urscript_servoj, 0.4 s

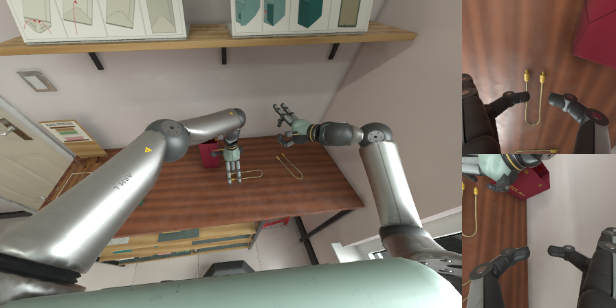R joints 17 41 6 115 -69 -22 82, 619 -253 286, 71 49 -50, 55 5 83, 26, tips 0 -23 129, 23 100 131, 0 21 130, -23 100 131. L joints 85 -15 -121 38 -69 24 -29, 598 -53 72, -7 -1 -100, 100 5 -7, 26, tips 0 23 129, 23 -102 129, 0 -21 130, -23 -102 129. Torso joints 819. Base. Camera 133 -10 722, 65 -6 -76, -9 -100 0
servoj([0.2996, 0.7085, 0.0964, 1.9994, -1.2107, -0.3854, 1.4241]) # right
rq_move(203) # right
set_thumb([0.000, -0.023, 0.129]) # right
set_index([0.023, 0.100, 0.131]) # right
set_middle([0.000, 0.021, 0.130]) # right
set_ring([-0.023, 0.100, 0.131]) # right
servoj([1.4893, -0.2645, -2.1114, 0.6565, -1.2034, 0.4147, -0.5138]) # left
rq_move(201) # left
set_thumb([0.000, 0.023, 0.129]) # left
set_index([0.023, -0.102, 0.129]) # left
set_middle([0.000, -0.021, 0.130]) # left
set_ring([-0.023, -0.102, 0.129]) # left
set_torso([0.819])
set_base([0.000, 0.000, 0.0000])

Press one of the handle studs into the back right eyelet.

servoj([0.3289, 0.6954, 0.0642, 1.9862, -1.2117, -0.3928, 1.4212]) # right
set_index([0.023, 0.104, 0.128]) # right
set_ring([-0.023, 0.104, 0.128]) # right
servoj([1.4950, -0.2217, -2.0873, 0.7073, -1.2048, 0.3854, -0.4980]) # left
set_middle([0.000, -0.021, 0.131]) # left
set_base([0.000, 0.000, -0.0120])
